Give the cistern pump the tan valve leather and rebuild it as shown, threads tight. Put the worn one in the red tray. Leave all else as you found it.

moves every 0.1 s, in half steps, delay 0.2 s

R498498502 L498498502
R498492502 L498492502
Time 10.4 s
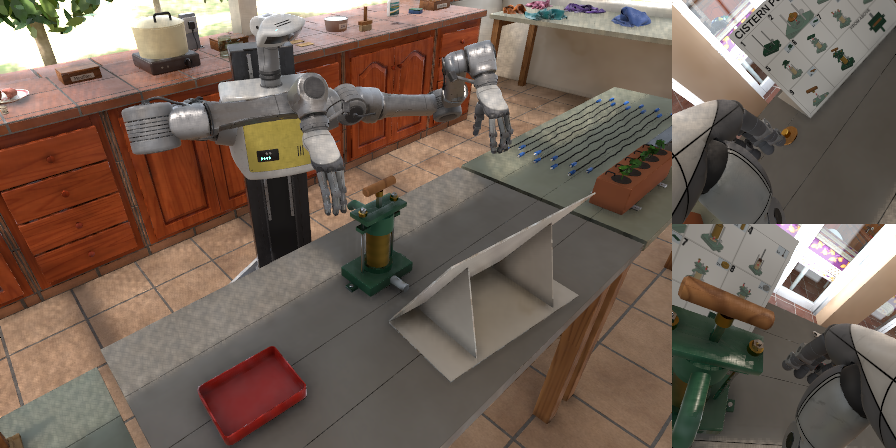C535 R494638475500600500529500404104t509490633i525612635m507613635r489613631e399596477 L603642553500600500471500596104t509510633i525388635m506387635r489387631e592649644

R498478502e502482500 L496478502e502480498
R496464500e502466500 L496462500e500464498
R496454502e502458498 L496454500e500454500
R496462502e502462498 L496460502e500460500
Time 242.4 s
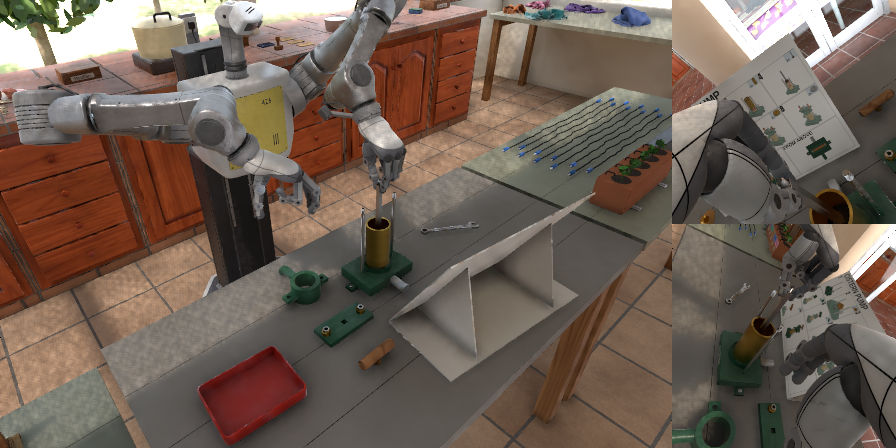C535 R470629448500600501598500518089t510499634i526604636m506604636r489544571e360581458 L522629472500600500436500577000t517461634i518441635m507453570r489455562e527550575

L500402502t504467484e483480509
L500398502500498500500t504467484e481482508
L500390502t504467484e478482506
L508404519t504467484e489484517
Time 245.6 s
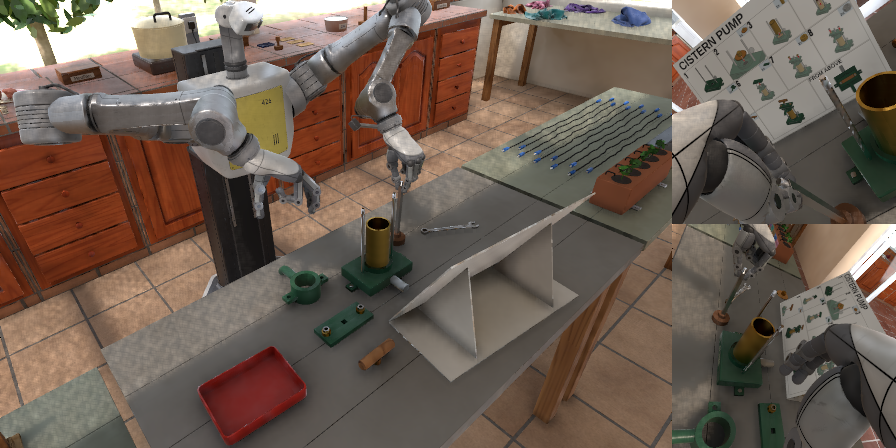C535 R470629448500600501598500518089t510499634i526604636m506604636r489544571e360581458 L538651504501600500432500574000t517461634i518441635m507452568r488453560e548560599

R515500519498512500500t501505500i500497500m500495500 L500498502500498498500t501489497i501511496
R533502536498526500500 Lt500501500i500500499
R546502547500534500500t501505500i500497500m500495500e534476501 Li501500500
R550502550500536500500i500497500 L500496504i500499500
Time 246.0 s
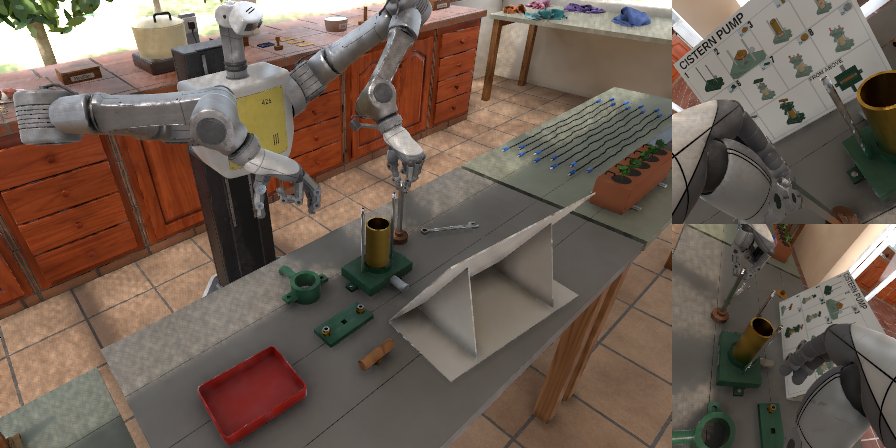C535 R472630449500600501599500515086t510500634i526603636m506602636r489544571e361581458 L539651504501600500432500573000t517461634i517441636m507452568r488453560e548560599

R550502550500538500500 L500474502t500500499
R548502550500538500500i500497500 L498448502500502500500t500502499i500498499
R546502551498538498500t500504500i500501500m500498500 L500436506498510500500t499506499i499493499m500500502r500501503
R546502551498538498500t500501500m500499500 L505440510498518500500t499509500i499489500m500503505r500501505
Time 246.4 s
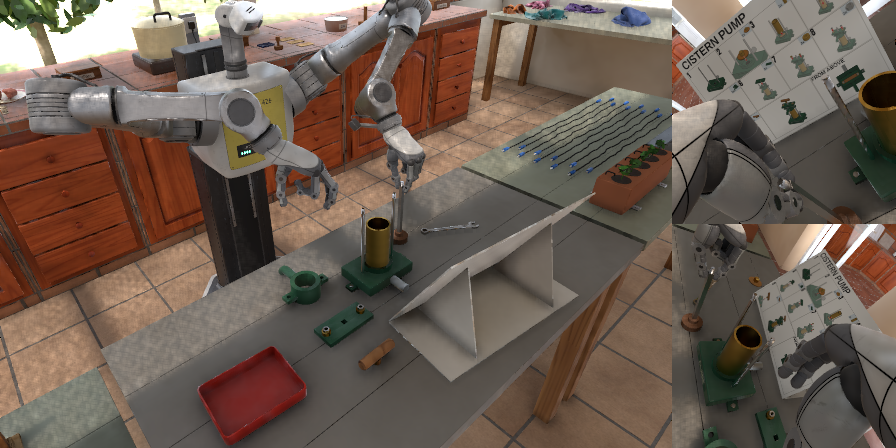C535 R482631458499600501599501489077t511505634i526599636m506597636r489544571e368576458 L539649504501600501432500573002t516463634i518439636m507452568r488453560e548559600

R550502550500536498500e573478504 L513458515500526500500t499508501i499489501m500501508r500501506e501494544
R550504548500536500500t500498500i500498500 L517476517500534500500t499504501m500500504r500501506e508502546
R548504548500538500500 L520486521500540502500m500500503r501501505
R548504548500538500500 L518486521500540502500m500500502r501502504
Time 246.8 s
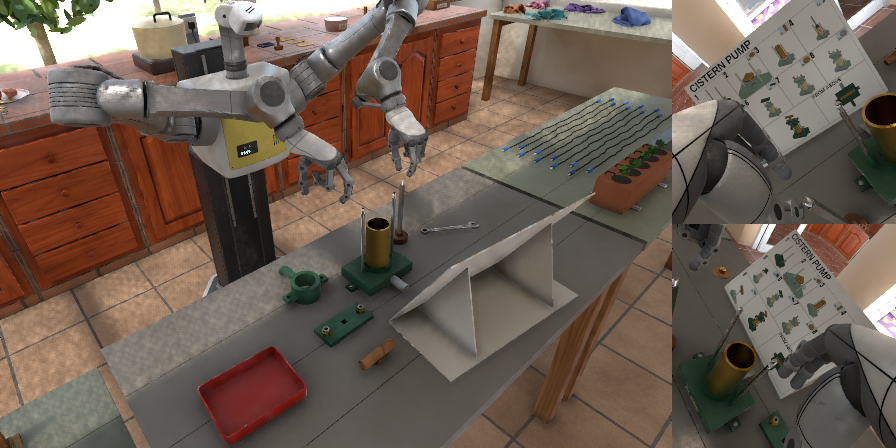C535 R492631468500600501593501463075t511507634i526599636m506596636r489544571e380571459 L540638506501600500441501581014t515471634i517429635m507454572r489454565e547556608

R548506548498536498500 L518484521500540500500
R546512547498536500500 L515484519500540500500m499500502r500501502
R539540541500532500500 L515484519500540500500m499500502
R533570534500526500500e583518512 L515486519500540500500m500500502
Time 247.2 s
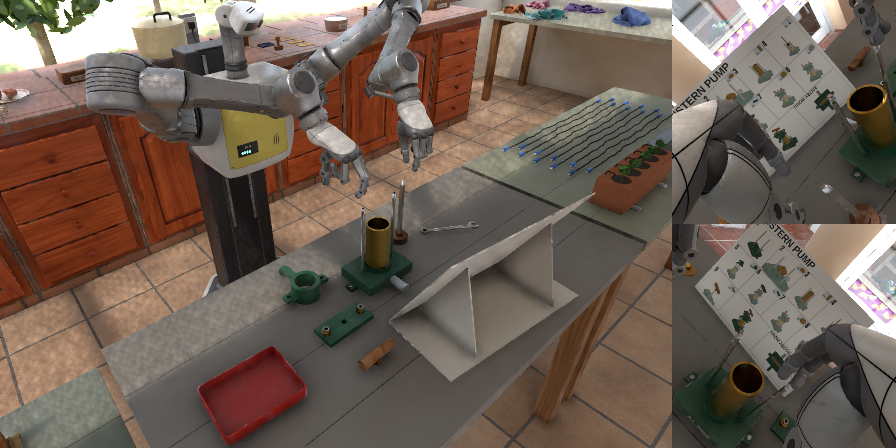C535 R502632477500600501580501440075t511505634i526597636m506596636r489544571e398567462 L544635509501600500466500594017t515472634i517426636m507453576r489456570e549558618

R527584516500518500500e570534503 L517486519500540500500m500500502
R528576496500512498500e556542496 L515486519500540500500m500500503
R536548469e540540493 L515486517500540500500
R546522448e528532494 L515484517500540500500
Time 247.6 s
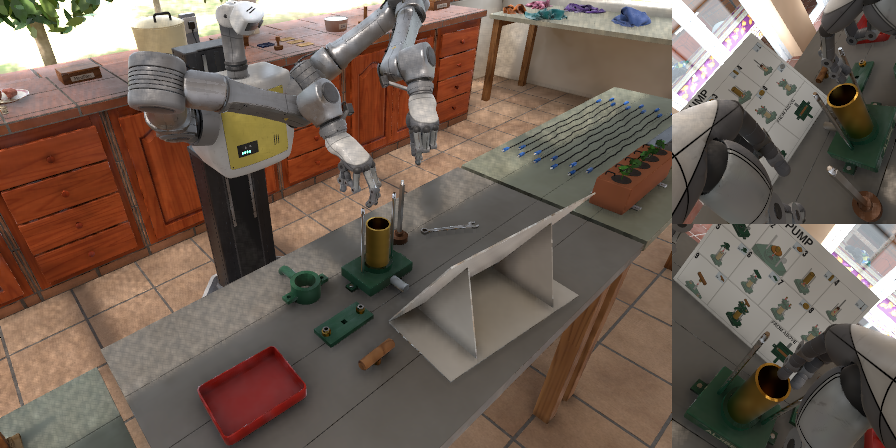C535 R510645484499600501567501425075t511505634i526597636m506596636r489544571e415570464 L548633513500600499494501600017t515472634i517426636m507454578r489457571e551561625

R544516446500500500500e526530496 L513484519502540500500m500499500
R535524455e522530494 L513486519502540500500
R518532473 L509490511502526500500
R505534488
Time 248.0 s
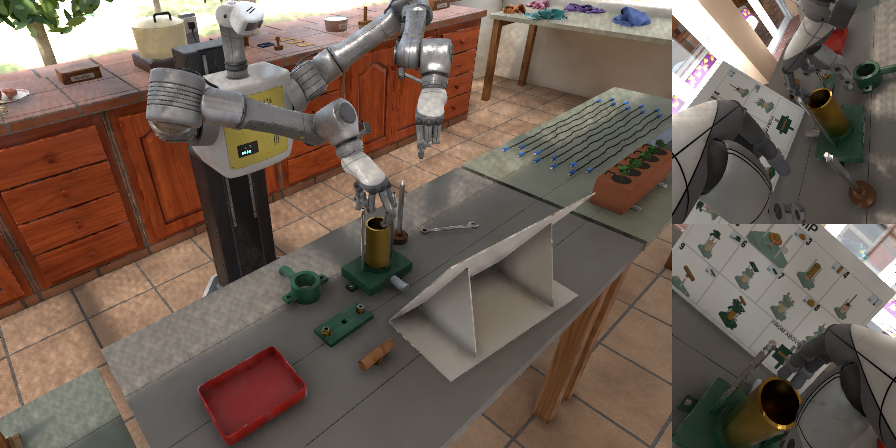C535 R519652475499600501564501424075t511505634i526597636m506596636r489544571e421576463 L552630517500600499522501597017t515472634i517426636m507454580r489457571e554566628

R498524498 L496498500500502500500
hold
hold
hold
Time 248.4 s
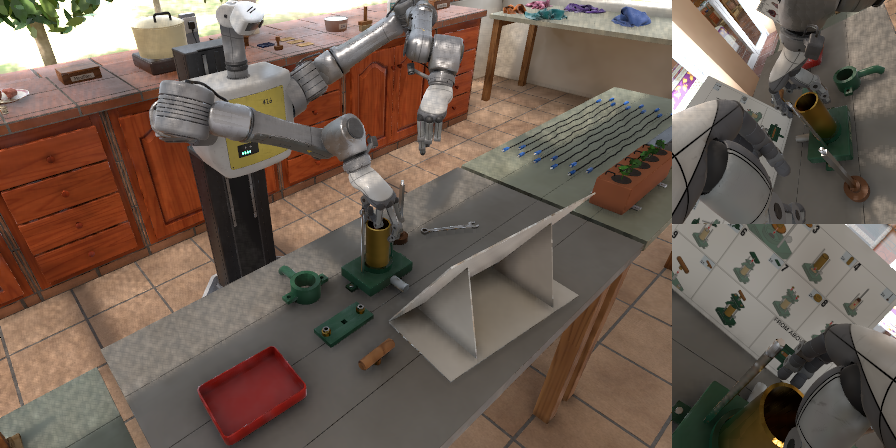C535 R522659471499600501564501424075t511505634i526597636m506596636r489544571e424581462 L553629518500600499534501594017t515472634i517426636m507453580r489457571e556569628

hold
R496498500
hold
L494498498502500500500
hold
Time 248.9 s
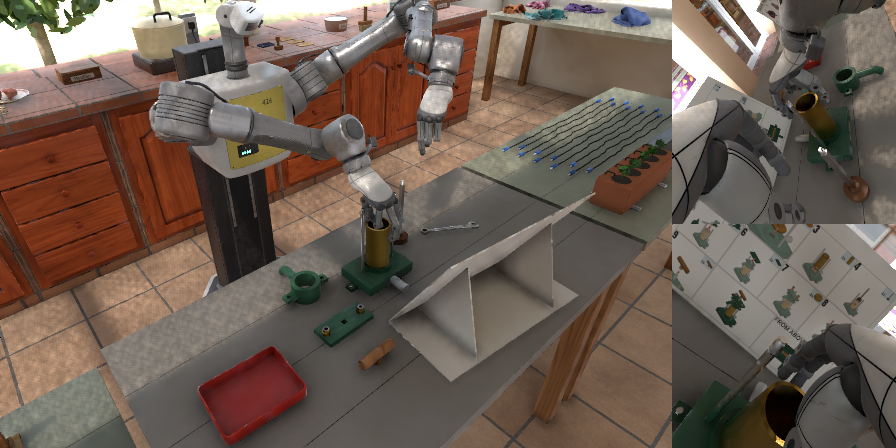C535 R522659472500600501565501424075t511505634i526597636m506596636r489544571e424581462 L553629518500600499534501594017t515472634i517426636m507453580r489457571e556569628

hold
hold
R494498500500498498500t501503500i500499500m500497500
R492496501t501505500i500497500m500495500
R492498499500500500500t501505500
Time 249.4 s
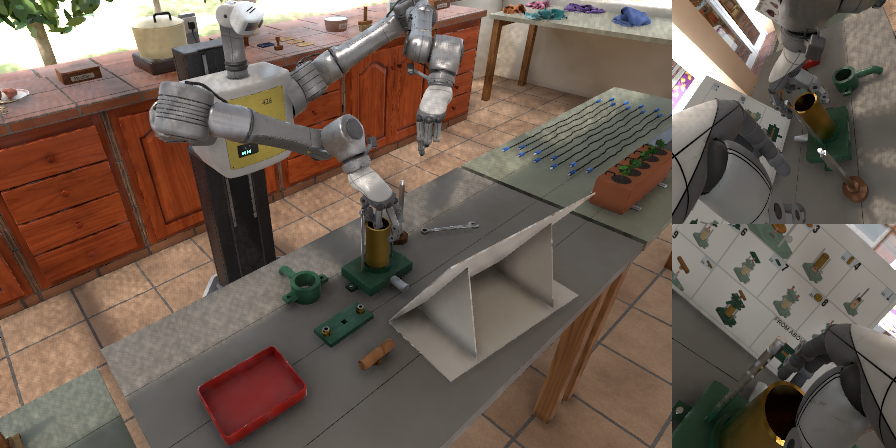C535 R522659472500600501565501424075t511505634i526597636m506596636r489544571e424581462 L553629518500600500534500594017t515472634i517426636m507453580r489457571e556569628

R496498498500504500500t501505500i500497499m500495499
R498498500500502500500t501505500i500497499m500495499
R498498502500498500500t501505500i500496500m500495500
Rt501504500i500494500m500496500
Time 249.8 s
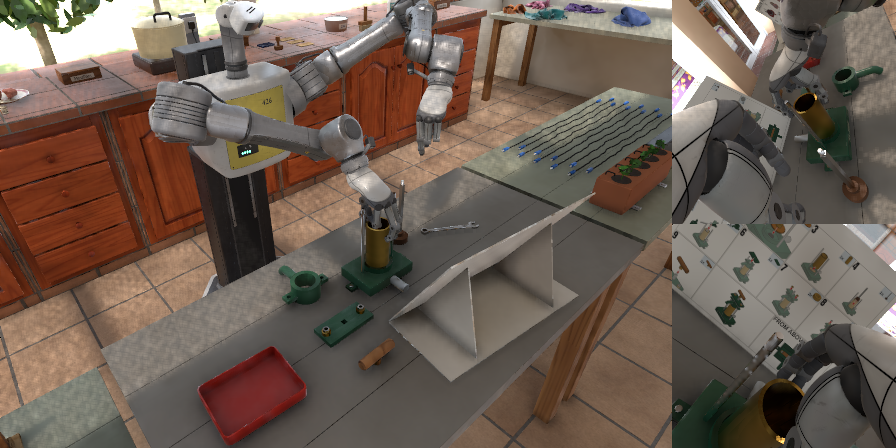C535 R521659471500600500564500423066t512511634i526594636m506591635r489544571e423581461 L553629518500600500534500594017t515472634i517426636m507453580r489457571e556569628

R496498500500502500500t500499500i500494500m500496500
R496498500500502500500i500495500m501495500
R498498500500498500500i500495500m501500500
R498498500500498500500i500495500m500501500
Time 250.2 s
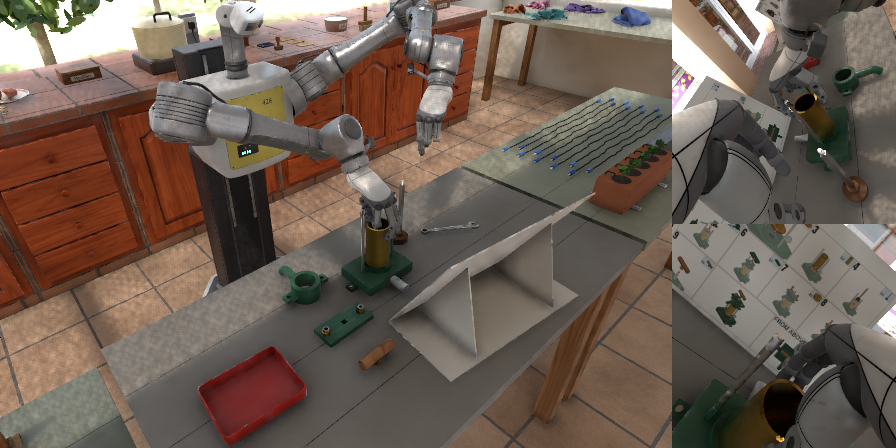C535 R521659472500600500565500424057t513514634i525587635m506586635r489544571e423581461 L553629518500600500534500594017t515472634i517426636m507453580r489457571e556569628

R496498500500502498500i500495500
R496498500500502498500t500507500i500498500m500497500
R496498500500498500500t501521498i499491499m500490498r500500498
Rt503534493i498485497m500484496r500500497
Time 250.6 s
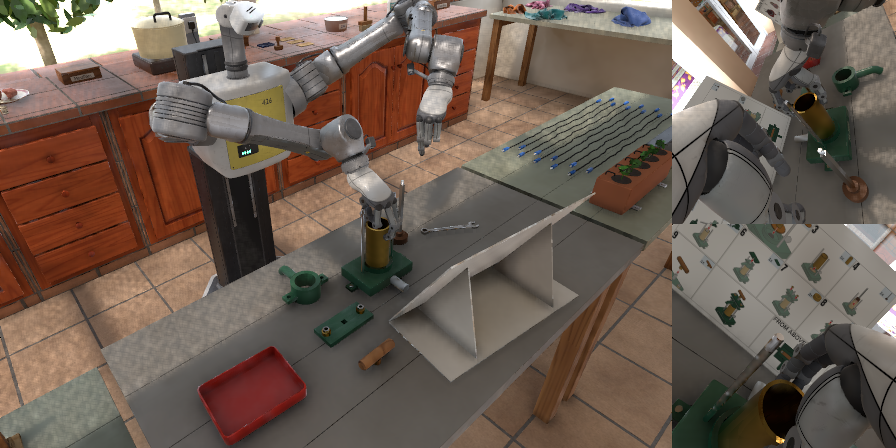C535 R521659471500600500564500424056t512512634i526583635m507586635r489544571e423581461 L553629518500600500534500594017t515472634i517426636m507453580r489457571e556569628

R498498500500502500500t503536491i498482496m499483495r500500497
Rt503536491i498480496m499481495r500500497
R498498500500500500500t503536491i498480496r500500497
R498496500t503536491r500500497
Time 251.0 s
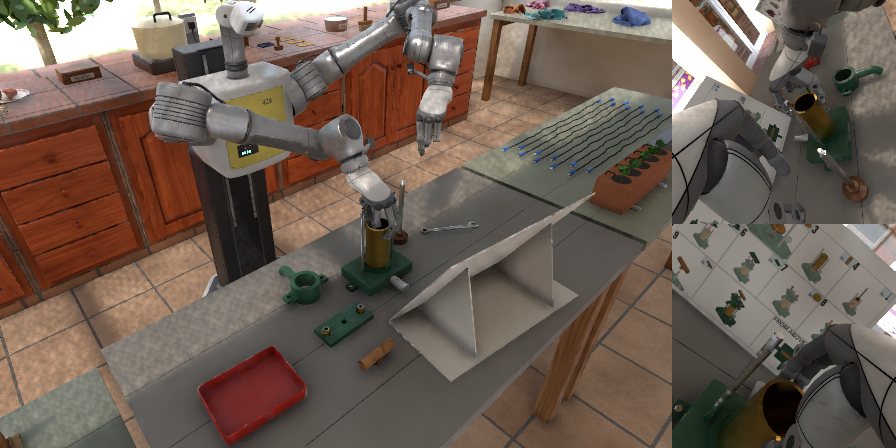C535 R521659471500600500565500424051t513516634i526583635m507583635r489544568e423581461 L553629518500600500534500594017t515472634i517426636m507453580r489457571e556569628

R496490500t503537491r500501497
R496478502t503537490r500501497
R494464504t503537490r500501497
R483454517t503537490r500501497e489470509
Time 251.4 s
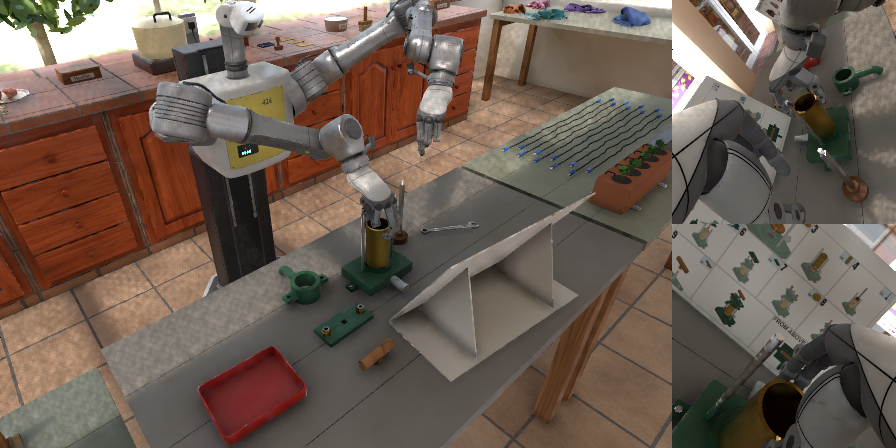C535 R521659471500600501565501424051t513516634i526582635m506583635r489544564e423581461 L553629518500600500534500594017t515472634i517426636m507453580r489457571e556569628

R467448537t503537490e483464511
R444462560t502537490r500501499e477466508
R429474574t502537490r500501499e474470506
R420468558t502536490e460468503
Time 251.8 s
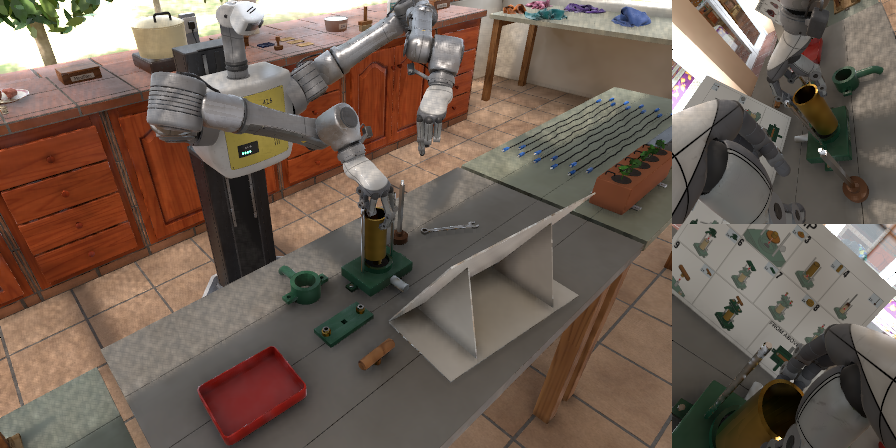C535 R518652475500600500565500424051t513516634i526583635m506583635r489545561e420576463 L553629518500600500534500594017t515472634i517426636m507453580r489457571e556569628

R422450526t502536490e440464501
R434432479t502537490e422466498
R445428440t502537490e413476495
R451442415t502537490e411494487
